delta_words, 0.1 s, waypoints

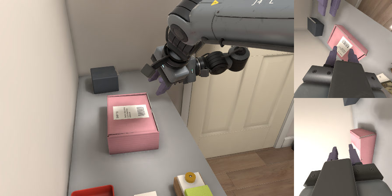R 53 349 734, -98 14 -15, 14 99 2, 37. L 31 307 576, -28 83 48, 46 56 -69, 38. Camera 497, 0 52 85, 100 0 0

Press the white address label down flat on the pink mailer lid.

done
